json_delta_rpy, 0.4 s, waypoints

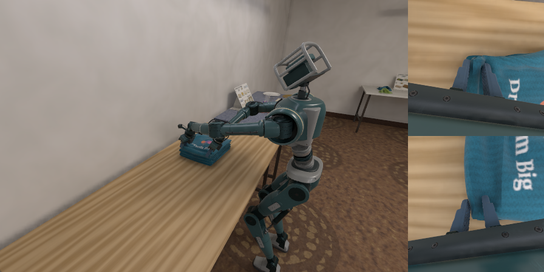R 485 193 852, 46 12 -88, 24 -97 -1, 23. L 696 200 853, 52 -7 -85, -14 -99 0, 23. Base. Camera -147 1163 1530, 51 -75 -43, -82 -57 1

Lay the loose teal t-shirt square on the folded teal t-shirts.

{"right": {"position": {"x": 0.0, "y": 3.0, "z": 2.2}, "rotation": {"roll": 0.0, "pitch": 0.0, "yaw": 0.7}}, "left": {"position": {"x": -0.8, "y": 3.2, "z": 1.8}, "rotation": {"roll": 0.1, "pitch": 0.0, "yaw": 0.0}}}
